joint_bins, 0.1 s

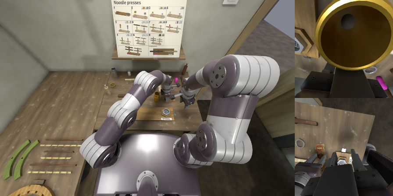R joints 5 0 30 119 -19 29 83, 348 -249 151, 4 -16 -99, -95 -32 1, 45. L joints -37 68 -7 73 12 40 121, 477 -166 28, 1 -17 -98, 100 5 0, 43. Torso joints 642. Base. Head 0 57. Camera 12 -2 745, 54 0 -84, 0 -100 0

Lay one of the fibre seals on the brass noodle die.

128 128 128 128 128 128 128 121 128 128 128 128 128 128 128 72 128 128 128 128 128 128
